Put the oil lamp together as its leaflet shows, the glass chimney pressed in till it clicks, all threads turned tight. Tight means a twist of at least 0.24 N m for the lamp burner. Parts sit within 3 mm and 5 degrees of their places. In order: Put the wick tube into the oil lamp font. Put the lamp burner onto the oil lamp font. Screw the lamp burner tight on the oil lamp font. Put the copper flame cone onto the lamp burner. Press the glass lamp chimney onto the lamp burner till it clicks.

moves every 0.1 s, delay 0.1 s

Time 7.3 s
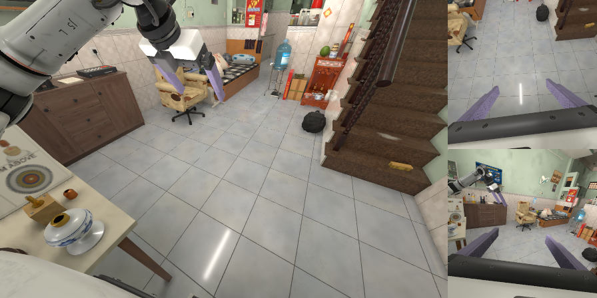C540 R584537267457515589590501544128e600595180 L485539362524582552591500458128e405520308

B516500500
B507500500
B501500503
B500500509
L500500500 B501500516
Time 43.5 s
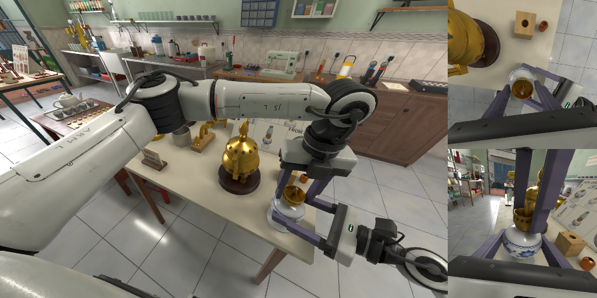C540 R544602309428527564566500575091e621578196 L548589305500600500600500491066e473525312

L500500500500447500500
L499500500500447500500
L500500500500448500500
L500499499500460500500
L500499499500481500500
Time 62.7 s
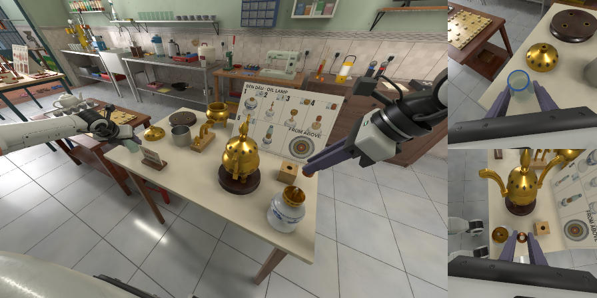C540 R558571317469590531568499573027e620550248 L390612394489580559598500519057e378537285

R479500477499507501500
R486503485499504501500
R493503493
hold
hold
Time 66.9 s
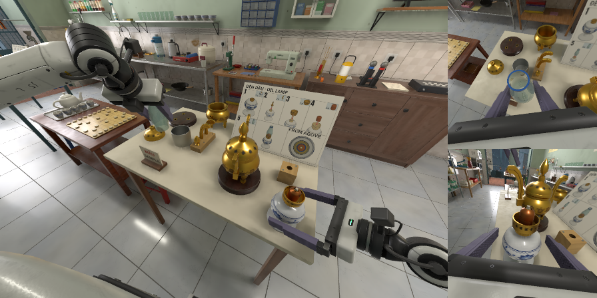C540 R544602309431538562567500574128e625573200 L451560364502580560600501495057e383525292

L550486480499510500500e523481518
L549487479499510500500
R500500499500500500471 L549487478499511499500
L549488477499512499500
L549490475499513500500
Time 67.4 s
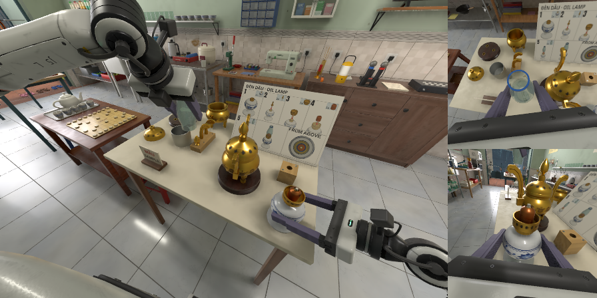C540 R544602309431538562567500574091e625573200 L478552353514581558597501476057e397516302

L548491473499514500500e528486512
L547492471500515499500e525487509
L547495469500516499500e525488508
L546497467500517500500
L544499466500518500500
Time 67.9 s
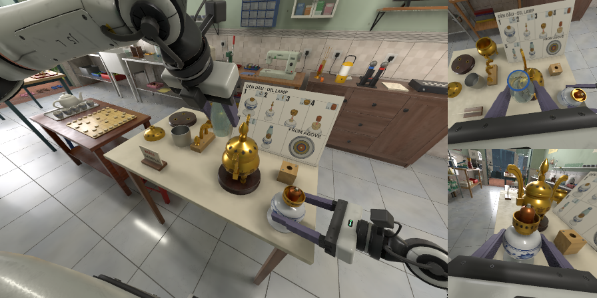C540 R544602309431538562567500574091e625573200 L505548337528581551587501451057e412509309

L543501466499519499500
L543506468499519499500
L542511471500519499500
L541519474500519499500
L540525477500519499500e524514509
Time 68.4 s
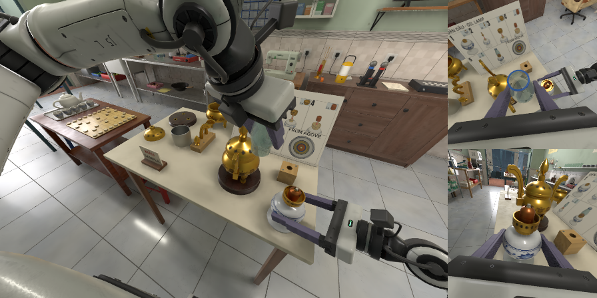C540 R544602309431538562567500574091e625573200 L526549320543581539567500426057e427508313

L538529480501518499500e523515508
L536530482501517498500e522518507
L530526485500514498500
L521519490500510499500
L511511495500506500500
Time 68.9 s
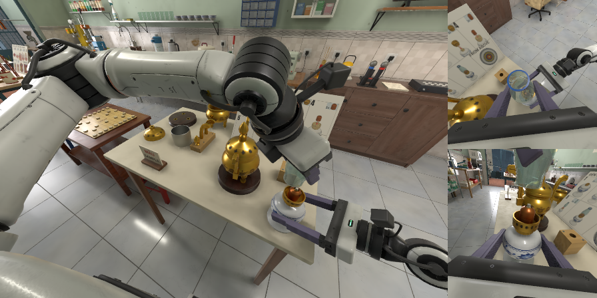C540 R544602309431538562567500574091e625573200 L549565308555580522537500407057e441516317

L504504498
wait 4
L499500500
hold
hold
hold
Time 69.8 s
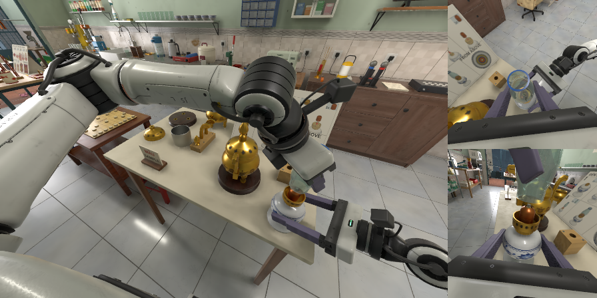C540 R544602309431538562567500574091e625573200 L552568306556580519532500405057e443518318

L500509499
L501518499
L501522500
L500522500
L500518500
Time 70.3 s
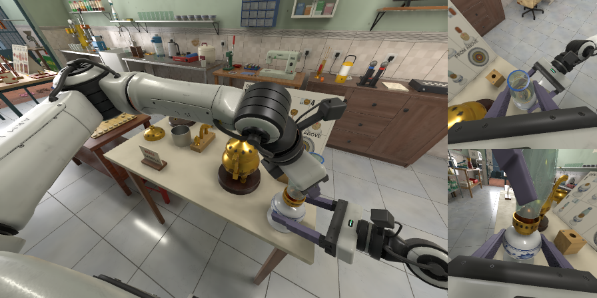C540 R544602309431538562567500574091e625573200 L552574306556580519532500405057e443522319

L500512500
L500506500
hold
hold
R500502500 L500505500
R500503500 L500508500
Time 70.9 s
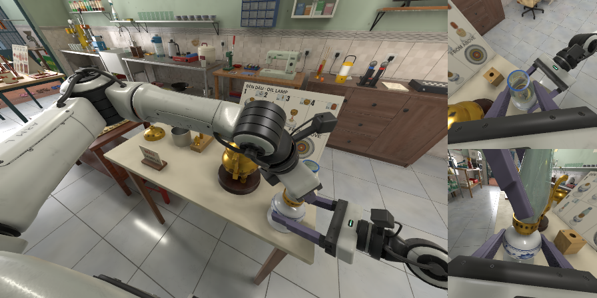C540 R544602309431538562567500574091e625573200 L552580306557580519532500405057e443525319

R500504500 L499511500
L499514500
hold
hold
L499509499
L499505499
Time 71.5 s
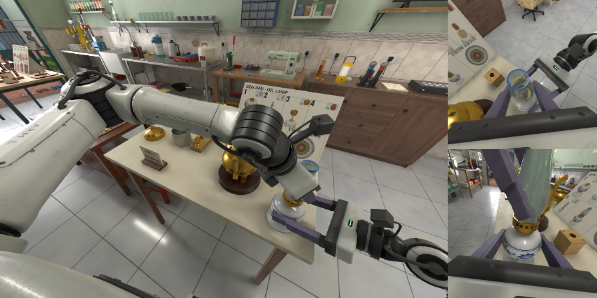C540 R545602309431537562567500574091e625573200 L552580307558579520532501405057e443526320

L500501499
L500498499e502493499
L500497499
hold
hold
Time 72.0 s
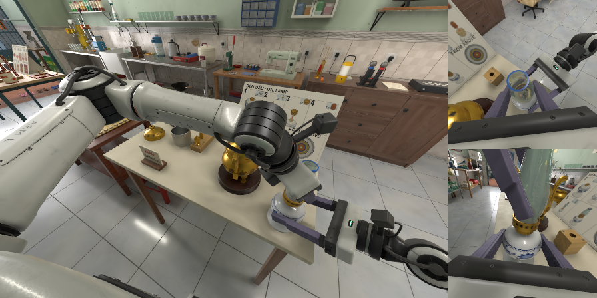C540 R544602309431537562567500574091e625573200 L552580306556580519532501405057e443524319

R500504500500500500527 L500497499500501499521
hold
hold
hold
hold
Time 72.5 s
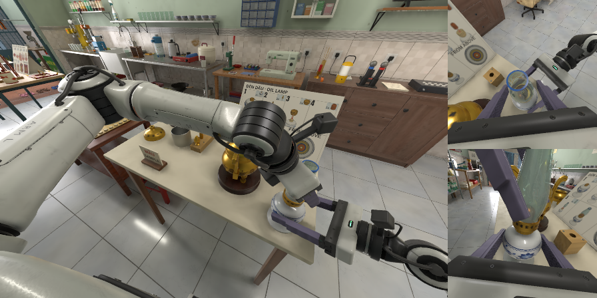C540 R545603308431537562567500574103e625573200 L552579306557580519531501405078e443524319

hold
R503497498 L499496500
R508492494 L496489499
R514485487 L492479497
R520479481 L488469495
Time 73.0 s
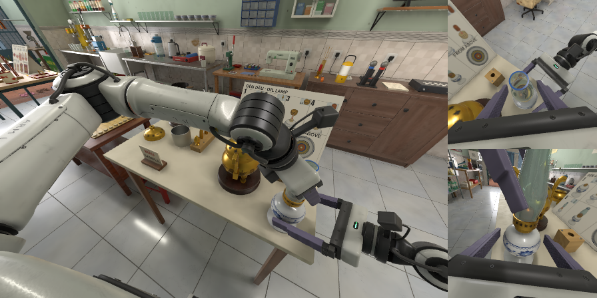C540 R547601307431537562567500574118e625571198 L551576306557580519531500405078e442523319

R519471483502500504500 L485462495
R510465492505500509500 L482458495
R502461499508500513500 L477460495500500500500
R498459502509499515500 L469466495500500498500
R503467497506500510500 L465472496501500497500
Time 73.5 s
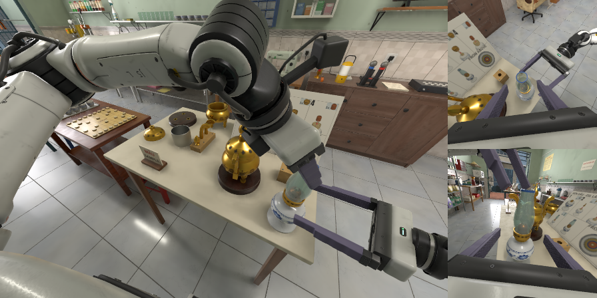C540 R553585301428525565567503574118e628561187 L542556303557580519531501405078e433514316

R513482488500501500500e501483483 L465477498501500497500e461496489
R517494480496500493500e504469480 L466480498501500497500e461499487
R516503479494499490500e502473481 L464479498501500496500e459503484
R515508481493499489500 L461478498501500496500
R512509487495500490500 L461478498501500497500
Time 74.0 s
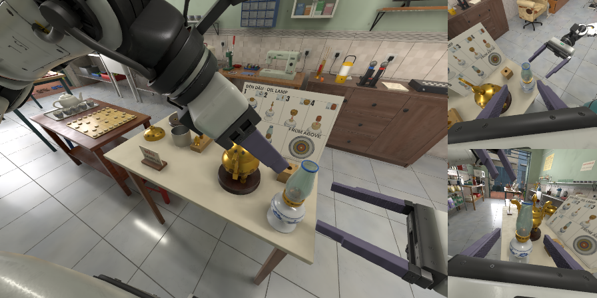C540 R559576294428526564567502574118e627554178 L522543302563575521531500405078e410513310

R508507491496500493500 L466480498501500498500
R505504496 L475485499500500498500
L484491499
L492496500500500500500
hold
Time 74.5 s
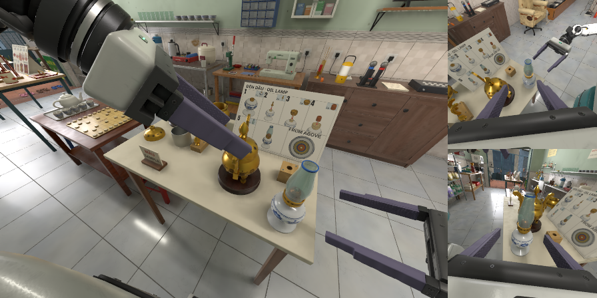C540 R563579290431537562567500574118e627552175 L506533301567571522531500405078e394517300

hold
L500500500
hold
hold
hold
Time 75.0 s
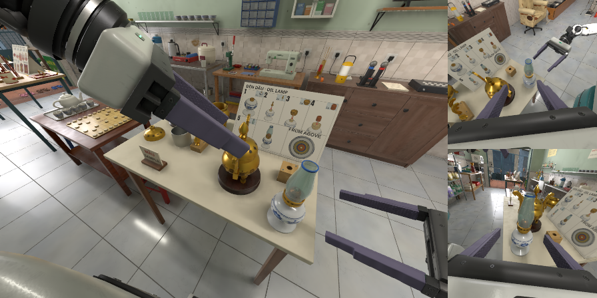C540 R563579290431537562567500574118e626552175 L505533301567571522531500405078e393517300

hold
hold
hold
hold
hold
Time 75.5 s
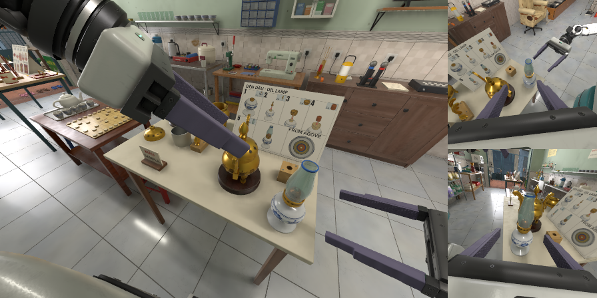C540 R563579290431537562567500574118e626552175 L505533301567571522531500405078e393517300

done
